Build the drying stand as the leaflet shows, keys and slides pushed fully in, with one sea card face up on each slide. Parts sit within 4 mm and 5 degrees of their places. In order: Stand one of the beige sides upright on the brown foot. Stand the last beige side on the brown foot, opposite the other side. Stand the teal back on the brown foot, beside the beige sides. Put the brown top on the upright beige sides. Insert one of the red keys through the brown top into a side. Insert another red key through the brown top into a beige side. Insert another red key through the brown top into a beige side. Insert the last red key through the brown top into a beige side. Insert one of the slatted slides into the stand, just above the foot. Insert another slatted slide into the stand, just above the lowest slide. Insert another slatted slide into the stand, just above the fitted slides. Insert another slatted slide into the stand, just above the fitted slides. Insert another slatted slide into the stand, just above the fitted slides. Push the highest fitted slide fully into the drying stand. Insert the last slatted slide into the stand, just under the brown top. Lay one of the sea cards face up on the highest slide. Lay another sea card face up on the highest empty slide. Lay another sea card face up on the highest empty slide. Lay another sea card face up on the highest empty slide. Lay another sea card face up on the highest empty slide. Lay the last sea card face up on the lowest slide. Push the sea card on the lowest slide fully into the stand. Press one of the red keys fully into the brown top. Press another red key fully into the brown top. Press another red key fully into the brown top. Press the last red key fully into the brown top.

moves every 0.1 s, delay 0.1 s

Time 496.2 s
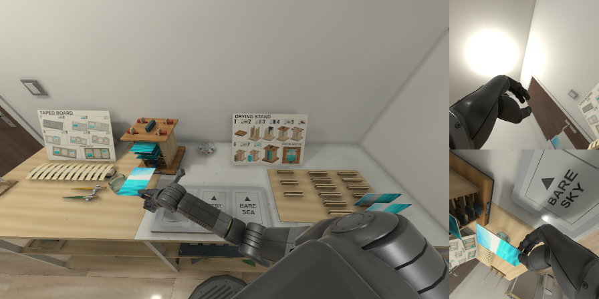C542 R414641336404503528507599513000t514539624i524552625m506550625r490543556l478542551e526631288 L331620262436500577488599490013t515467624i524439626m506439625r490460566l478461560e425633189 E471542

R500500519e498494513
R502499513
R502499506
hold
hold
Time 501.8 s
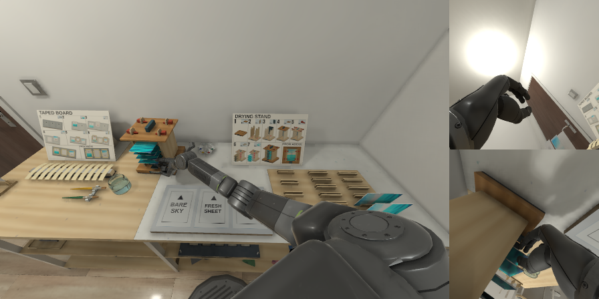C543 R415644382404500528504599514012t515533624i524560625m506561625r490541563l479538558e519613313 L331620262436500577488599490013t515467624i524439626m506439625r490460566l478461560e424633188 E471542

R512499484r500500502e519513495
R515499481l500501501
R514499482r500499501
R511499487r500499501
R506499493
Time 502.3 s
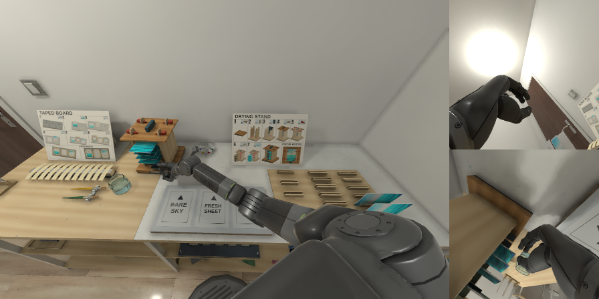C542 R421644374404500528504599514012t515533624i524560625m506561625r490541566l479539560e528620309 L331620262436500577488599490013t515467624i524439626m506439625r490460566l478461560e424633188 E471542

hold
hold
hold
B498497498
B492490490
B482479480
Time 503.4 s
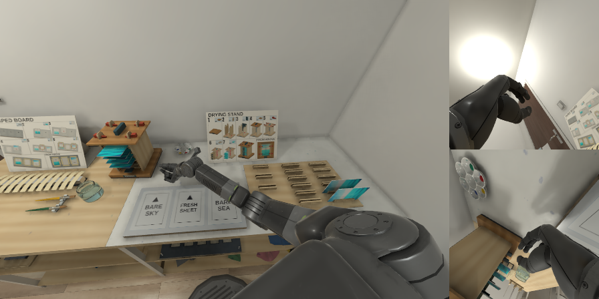C543 R423644373404500528504599514012t515533624i524560625m506561625r490540566l479539560e534621307 L332620262436500577488599490013t515467624i524439626m506439625r490460566l478461560e427633189 E471542

B463458459
B469464465
B476473473
B485483483
hold
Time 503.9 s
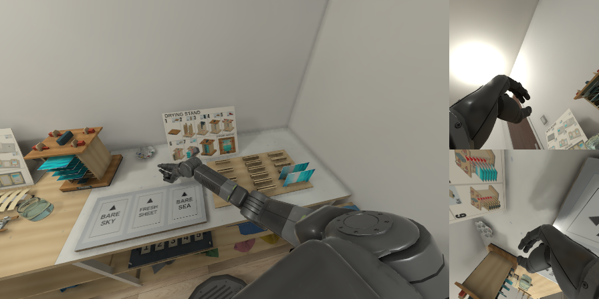C542 R421643373404499528503599514012t515533624i524560625m506561625r490540566l479539560e527621309 L330619262436500577488599490013t515467624i524439626m506439625r490460566l478461560e422633189 E471542

hold
hold
hold
hold
hold
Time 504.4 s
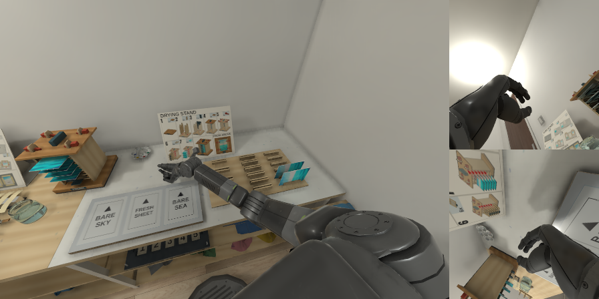C543 R422644373404500528504599514012t515533624i524560625m506561625r490540566l479539560e530621309 L331621262436500577488599490013t515467624i524439626m506439625r490460566l478461560e425633188 E471542

hold
hold
hold
hold
hold
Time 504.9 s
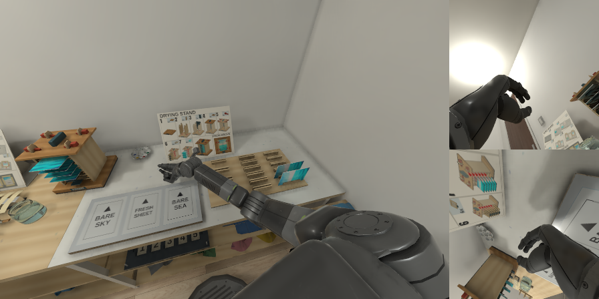C542 R422644373404500528504599514012t515533624i524560625m506561625r490540566l479539560e529621309 L331620262436500577488599490013t515467624i524439626m506439625r490460566l478461560e424633188 E471542

hold
hold
hold
hold
R510498501501498500500t500494500i500507500m500506500
R520497503501495500500t500491500i500509500m500509500
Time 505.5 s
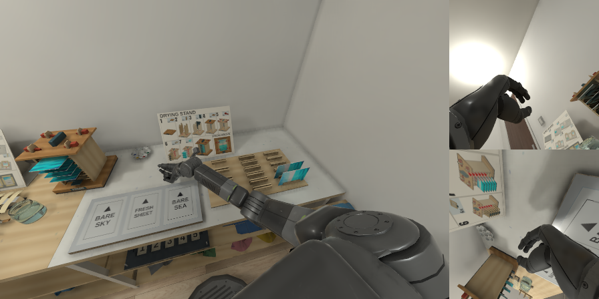C542 R422644373404500528504599514012t515533624i524560625m506561625r490540566l479539560e529621309 L331620262436500577488599490013t515467624i524439626m506439625r490460566l478461560e424633188 E471542

R535496505503491500500
R544494507504488500500
R552494508506487498500
R555493508507486498500
R556493508509486497500e548489509
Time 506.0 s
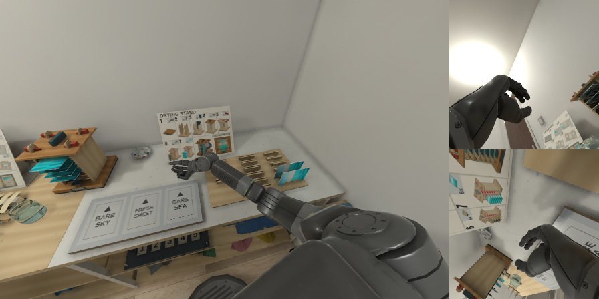C543 R439642375401500513503598520030t515525624i524569625m506569625r490540566l479539560e545620313 L331620262436500577488599490013t515467624i524439626m506439625r490460566l478461560e424633188 E471542

R556493508510487497500
R557494508511487496500
R557494508511487496500
R556494507512488496500
R555494506513489496500
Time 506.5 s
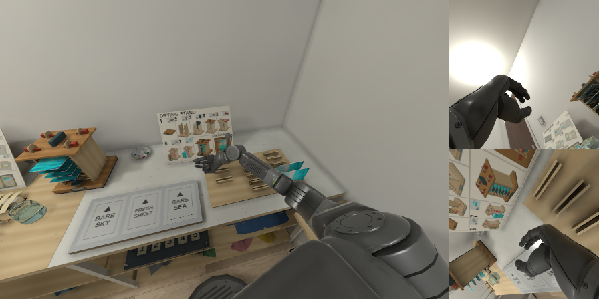C543 R470639379401507488502592539030t515524624i524569625m506570625r490540566l479539560e572613315 L331620262436500577488599490013t515467624i524439626m506439625r490460566l478461560e424633188 E471542

R556495506514489495500
R556495506515490495500
R555495505515490495500
R555495504515491494500
R555494504516491494500
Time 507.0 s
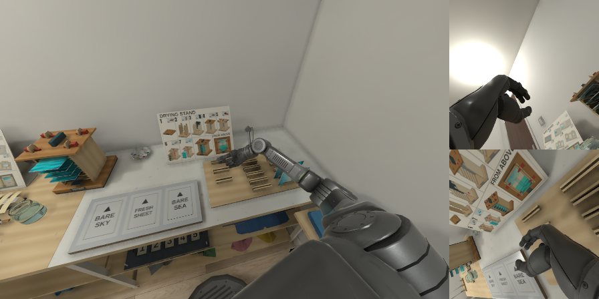C543 R499637381406521474501579561030t515524624i524569625m506570625r490540566l479539560e589606311 L331620262436500577488599490013t515467624i524439626m506439625r490460566l478461560e424633188 E471542

R555495503517491494500
R554495502516491494500
R554495502516492494500
R555495502517492494500
R555496501517492493500e524483485
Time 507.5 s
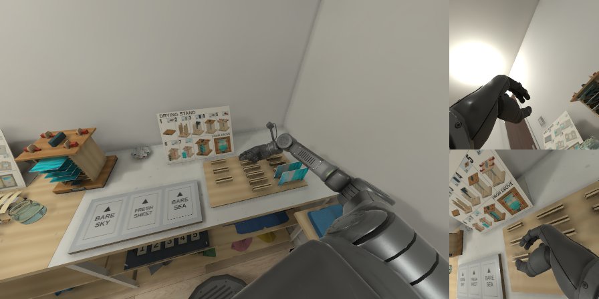C543 R525636383412537470498560580030t515524624i524569625m506570625r490540566l479539560e601600306 L330620262436500577488599490013t515467624i524439626m506439625r490460566l478461560e423633188 E471542

R554496500516492493500e521483486
R554496500516492493500
R554496500516492493500
R554497500516492492500
R553497500515493492500
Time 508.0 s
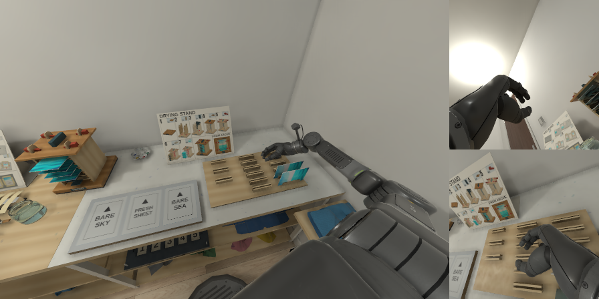C542 R557634383423558473491532594030t515524624i524569625m506570625r490540566l479539560e612592297 L330620262436500577488599490013t515467624i524439626m506439625r490460566l478461560e423633188 E471542

R553497500515493491500
R553497500514492490500
R553497500514492490500
R549498500513493490500
R545500500511494490500
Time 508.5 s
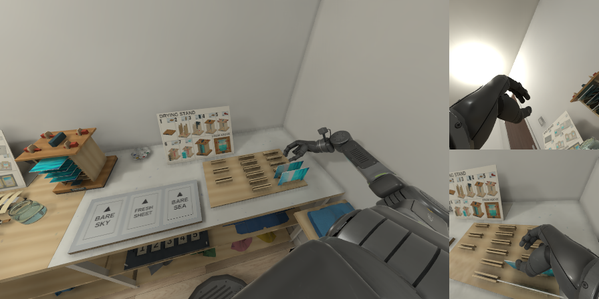C542 R585634384437575481481509598030t515524624i524569625m506570625r490540566l479539560e614591293 L330620262436500577488599490013t515467624i524439626m506439625r490460566l478461560e423633189 E471542

R535499501508495491500
R524499501506496493500
R511499501
R503499500
hold
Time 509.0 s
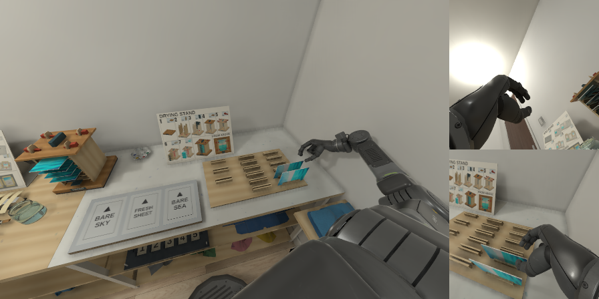C542 R599634384447584487476500597030t515524624i524569625m506570625r490540566l479539560e614590294 L330620262436500577488599490013t515467624i524439626m506439625r490460566l478461560e423633189 E471542

hold
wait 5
R497499501
hold
hold
R498499500
